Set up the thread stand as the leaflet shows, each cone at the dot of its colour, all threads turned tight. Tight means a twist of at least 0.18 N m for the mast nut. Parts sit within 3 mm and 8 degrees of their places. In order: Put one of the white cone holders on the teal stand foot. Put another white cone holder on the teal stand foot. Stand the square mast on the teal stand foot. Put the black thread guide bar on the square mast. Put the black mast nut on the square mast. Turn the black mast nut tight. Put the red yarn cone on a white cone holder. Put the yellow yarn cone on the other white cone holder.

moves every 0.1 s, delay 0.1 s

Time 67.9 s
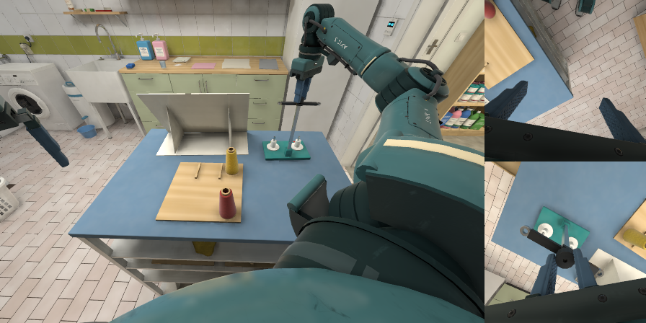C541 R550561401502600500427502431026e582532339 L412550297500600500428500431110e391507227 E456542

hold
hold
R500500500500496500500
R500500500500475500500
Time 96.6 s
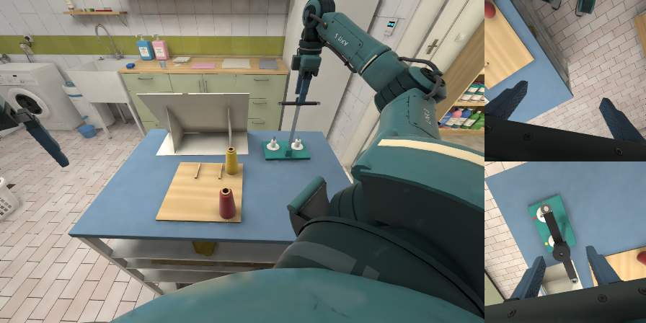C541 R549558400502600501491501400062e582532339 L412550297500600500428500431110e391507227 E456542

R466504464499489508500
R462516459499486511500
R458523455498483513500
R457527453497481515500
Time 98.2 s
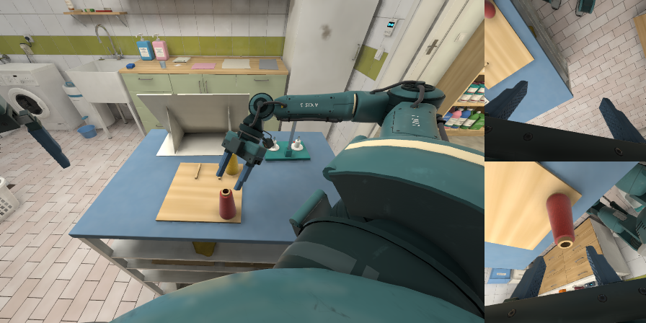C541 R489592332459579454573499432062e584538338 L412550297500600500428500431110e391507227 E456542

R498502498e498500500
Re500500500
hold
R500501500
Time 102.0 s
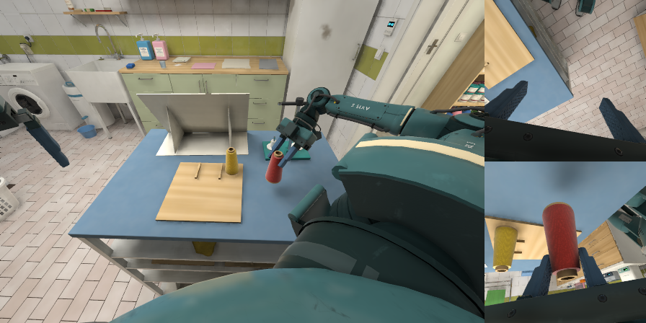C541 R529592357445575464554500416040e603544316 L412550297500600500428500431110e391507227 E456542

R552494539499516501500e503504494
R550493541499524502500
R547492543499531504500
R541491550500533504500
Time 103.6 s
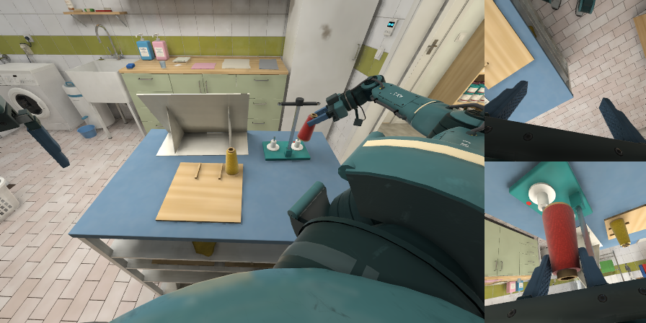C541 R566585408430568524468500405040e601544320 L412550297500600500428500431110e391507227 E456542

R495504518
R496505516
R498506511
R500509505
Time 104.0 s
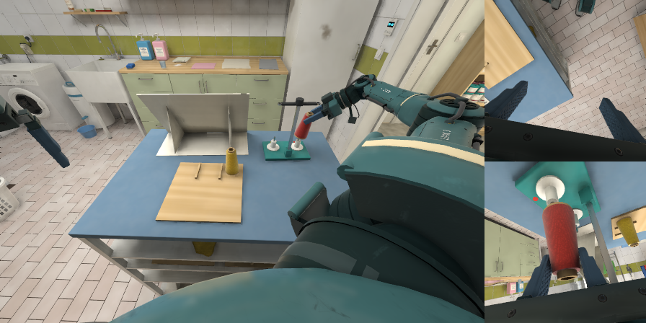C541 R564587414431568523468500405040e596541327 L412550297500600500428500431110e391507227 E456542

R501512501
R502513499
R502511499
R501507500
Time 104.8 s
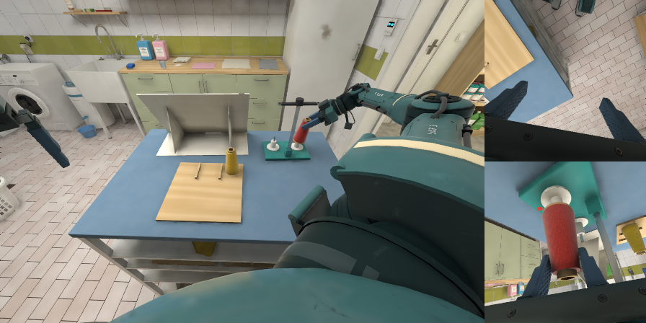C541 R564594416432569523468501405040e593541329 L412550297500600500428500431110e391507227 E456542

R497500501
R496501501499500498500
R495501501499500495500
R495502501498500493500
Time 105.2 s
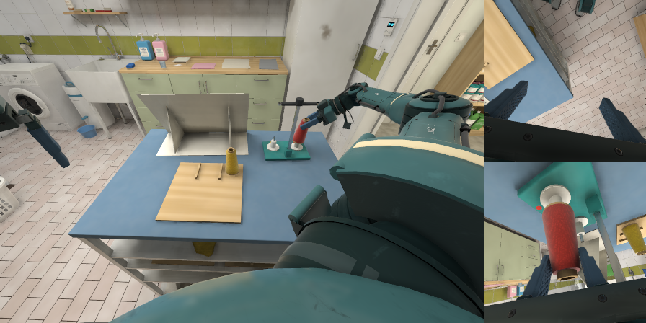C541 R563594416433570523468500405040e593541330 L412550297500600500428500431110e391507227 E456542

R496501501498500493500
R497502501498500494500
R499502501499500496500
R500504500
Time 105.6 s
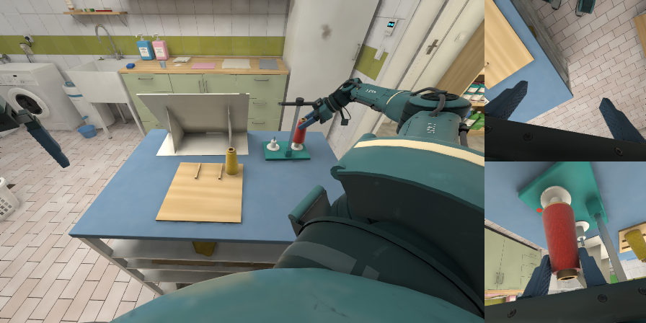C541 R561595416439576521468501405040e592540331 L412550297500600500428500431110e391507227 E456542

R500505500
R500504500
hold
hold
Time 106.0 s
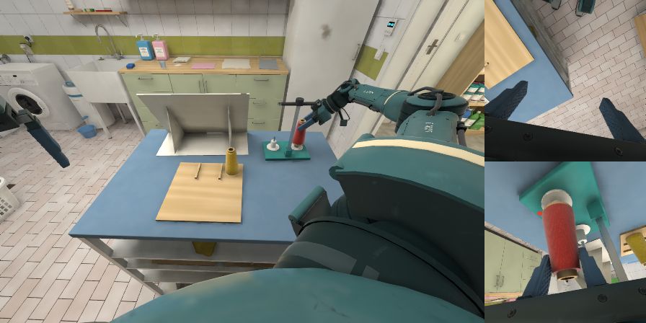C541 R561597417441578520468501405040e591540331 L412550297500600500428500431110e391507227 E456542

hold
R501506500499501499500
R501512500
R501514500
R501511500
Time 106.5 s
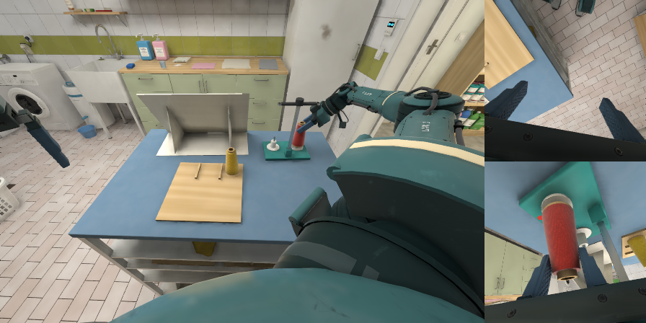C541 R561600417442579520468500405040e591540332 L412550297500600500428500431110e391507227 E456542

R501506500
hold
hold
R500501500500500500522
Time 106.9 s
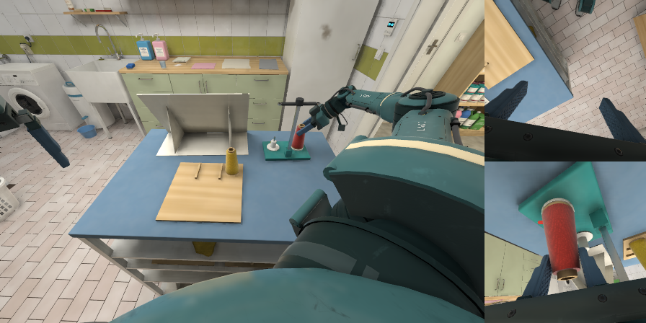C541 R561603417441578520468500405040e590540333 L412550297500600500428500431110e391507227 E456542

hold
hold
hold
hold
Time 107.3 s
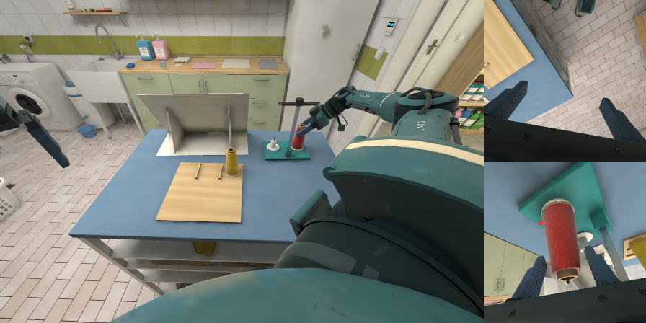C541 R561603417441578520468500405062e590540333 L412550297500600500428500431110e391507227 E456542

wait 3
R501498500
R506493498
R512487495
R520483488500497500500
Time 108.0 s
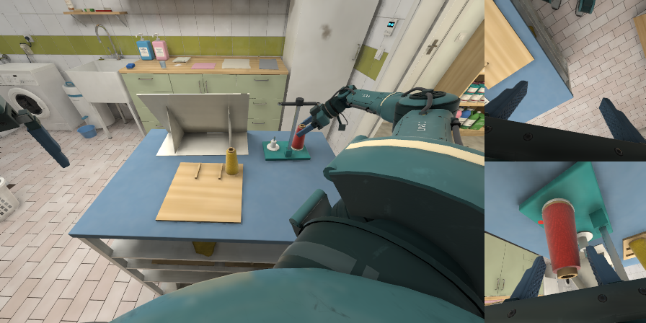C541 R562602416441578520468500405062e591540332 L412550297500600500428500431110e391507227 E456542

R525484481500493500500
R523491473500487501500
R514497466500481501500e510505488
R500497454500476501500e516508479
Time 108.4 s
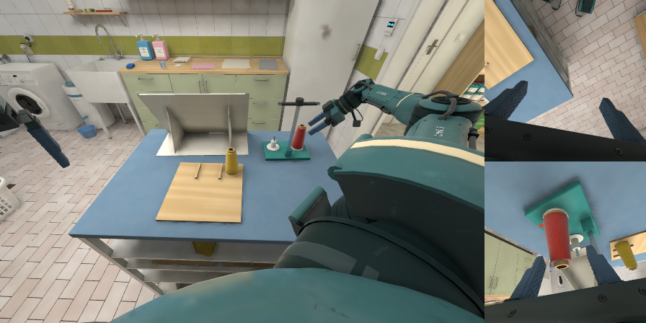C541 R571596409439578514477500403062e595541327 L412550297500600500428500431110e391507227 E456542

R487493445500472502500e519509473
R480490443500469502500e515506478
R477490446499466502500e508502487
R476490450499464502500e502501498
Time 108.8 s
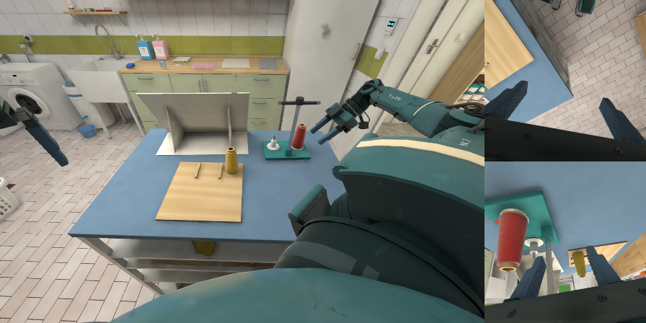C541 R568593388437577491515500401062e602544318 L412549297500600500428500431110e391506227 E456542

R476491453498463502500
R473492456498464502500
R469495457498465501500
R462497457498465501500
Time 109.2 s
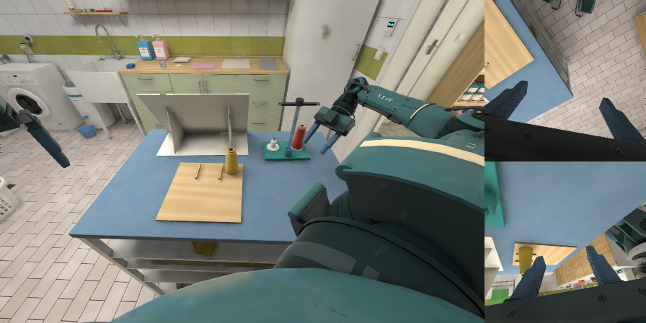C541 R558590369448575459561499421062e602544318 L412550297500600500428500431110e391507227 E456542

R459498458497465501500
R461500464497465501500
R465502471497464501500
R470503478497465501500
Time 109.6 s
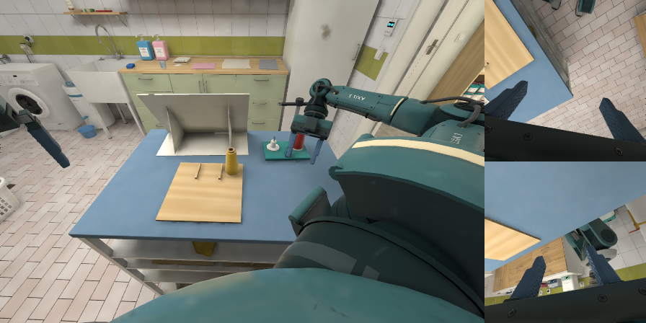C541 R542589352474572436592498461062e598541324 L412550297500600500428500431110e391507227 E456542

R474504482497466501500
R476504485497465500500
R476504487498466500500
R478504490498469500500e461494524
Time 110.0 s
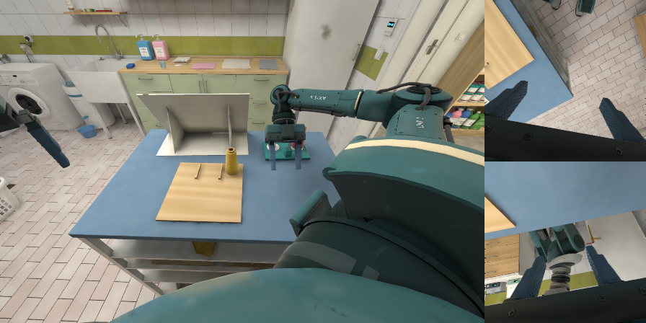C541 R531590344509569428599498511062e585538337 L412550297500600500428500431110e391507227 E456542

R483504492498474499500e464495520
R488502495499480499500e472495514
R490502497499484500500
R488502497499484500500
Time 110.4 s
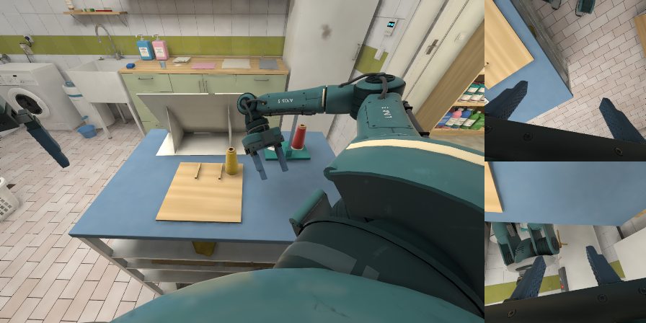C541 R524591340537567435588498548062e570536346 L412550297500600500428500431110e391507227 E456542

R485504496499480499500
R478504497499473499500e455490513
R473505498498468499500e443482512
R468505503499466499500e438482508
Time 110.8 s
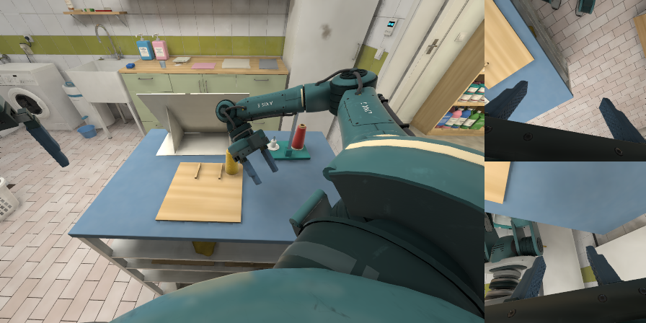C541 R519592339552565445574499568062e557534350 L412550297500600500428500431110e391507227 E456542

R465505508499465499500e434487503
R465504518499466498500e440492498
R468503526499467498500e450497495
R476501530500467499500e465496494
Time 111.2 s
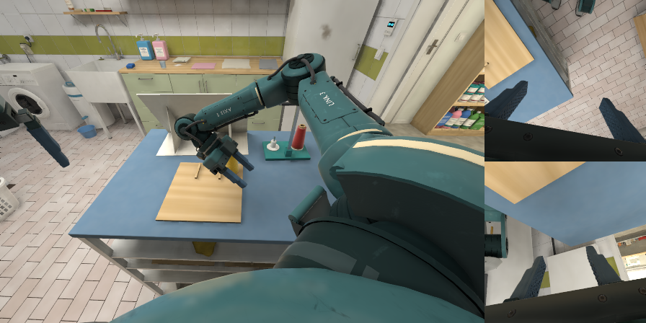C541 R505595341574563476532500595062e531529352 L412550297500600500428500431110e391507227 E456542

R484499532500465499500e479494495
R490498533500465499500e489491496
R493497532500465498500
R495497531501465498500
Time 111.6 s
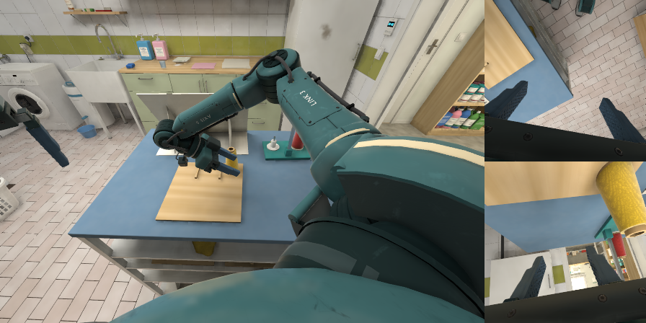C541 R495594356577561518477501597062e520526350 L412550297500600500428500431110e391506227 E456542

R495497530501464499500
R495497530501465499500
R496497530501466499500
R496497529501469499500
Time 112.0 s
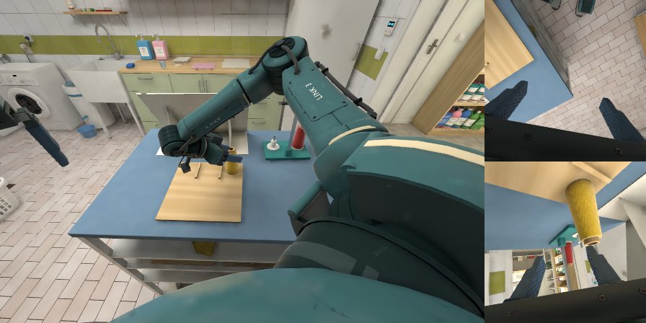C541 R493593368560558555432501573062e524521350 L412549297500600500428500431110e391506227 E456542

R497497526501473499500
R498497521501479500500e529503503
R499498515500486500500e524508503
R500499509500493500500e514507502
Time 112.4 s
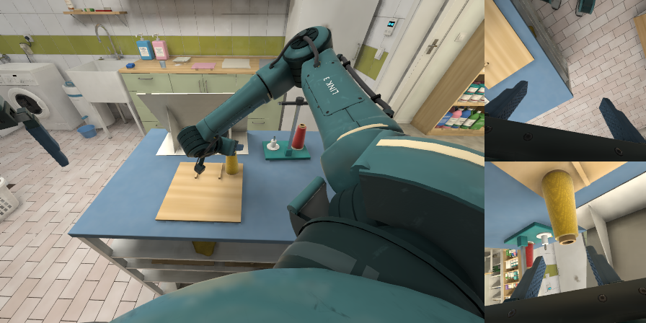C541 R491592379535557574409502541062e535519350 L412550297500600500428500431110e391507227 E456542

R499500503
hold
hold
R500507500501501501500
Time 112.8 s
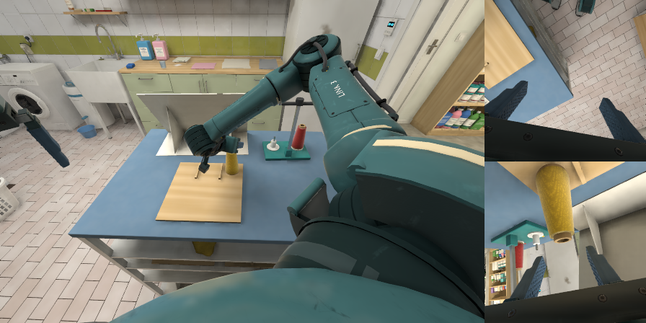C541 R491592381530557576407502536062e538521351 L412550297500600500428500431110e391507227 E456542

R498516501
R498524501501500500500
R499527500e496524504
R500523500
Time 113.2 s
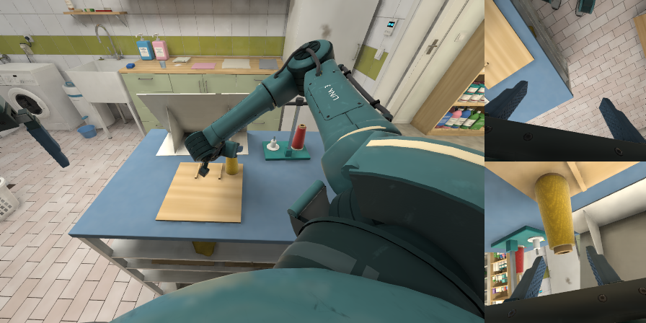C541 R490596381530557577407501536062e535524352 L412550297500600500428500431110e391507227 E456542

R501516500
R499508500
R500503500
hold
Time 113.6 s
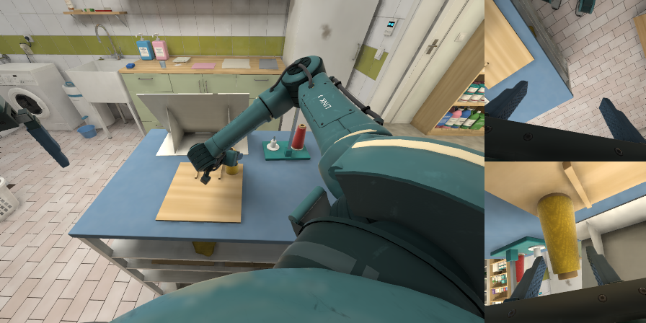C541 R490605381530556577407501536062e534530352 L412550297500600500428500431110e391507227 E456542

hold
R500500500500500500460
R500500500500500500460
R500500500500500500460
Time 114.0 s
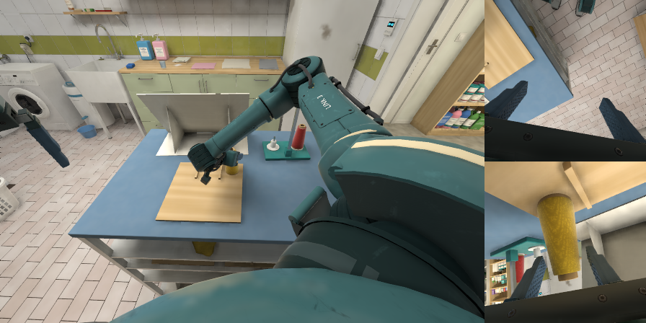C541 R490605381530556577407501536058e535530352 L412550297500600500428500431110e391507227 E456542

R500500500500500500460
R500500500500500500460
hold
hold
